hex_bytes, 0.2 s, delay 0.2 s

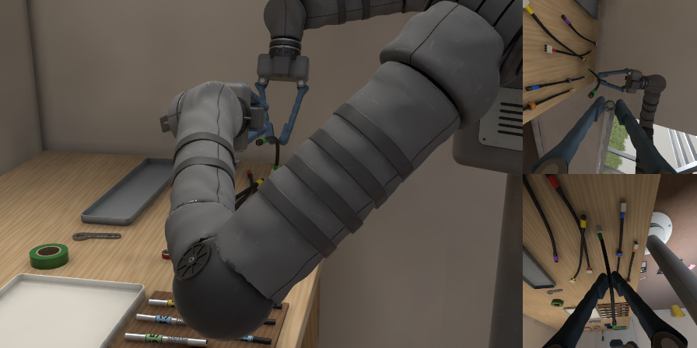R 29 379 1346, -9 91 -41, 99 4 -14, 6. L -9 293 1166, 27 24 93, 7 -97 23, 20. Camera 1295, 0 32 95, 100 1 0

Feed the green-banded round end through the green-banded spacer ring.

7D381A7DD8107E4825FFF801800800800800800FEF
